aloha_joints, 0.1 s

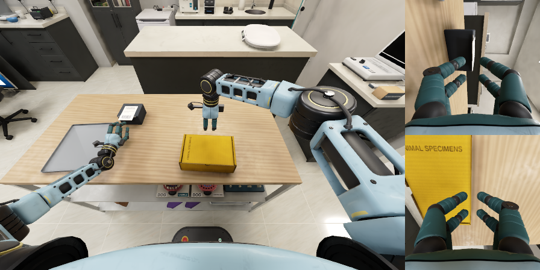R joints 90 9 -102 61 96 -80 53, 556 -32 145, 0 0 -100, 100 -3 0, 16, tips 19 -16 131, 19 16 131, -19 15 131, -19 -16 131. L joints 16 57 -48 76 -92 -30 -22, 608 423 79, 100 0 -7, 7 0 100, 23, tips 19 19 131, 19 -20 131, -19 -20 131, -19 19 131. Torso joints 753. Base. Head 0 52. Camera 129 2 626, 61 0 -79, 0 -100 0
[0.283, 0.994, -0.835, 1.330, -1.611, -0.527, -0.389, 0.21, 0.019, 0.019, 0.131, 0.019, -0.020, 0.131, -0.019, -0.020, 0.131, -0.019, 0.019, 0.131, 1.577, 0.154, -1.775, 1.066, 1.673, -1.395, 0.933, 0.14, 0.019, -0.016, 0.131, 0.019, 0.016, 0.131, -0.019, 0.015, 0.131, -0.019, -0.016, 0.131, 0.753, 0.000, 0.000, 0.000, -0.002, 0.909]

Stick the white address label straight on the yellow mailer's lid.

[0.400, 0.912, -0.878, 1.182, -1.709, -0.482, -0.298, 0.14, 0.019, 0.017, 0.131, 0.019, -0.016, 0.130, -0.019, -0.016, 0.130, -0.019, 0.015, 0.130, 1.577, 0.153, -1.775, 1.064, 1.673, -1.395, 0.932, 0.15, 0.019, -0.016, 0.131, 0.019, 0.016, 0.131, -0.019, 0.016, 0.131, -0.019, -0.016, 0.131, 0.753, 0.000, 0.000, 0.000, -0.002, 0.909]
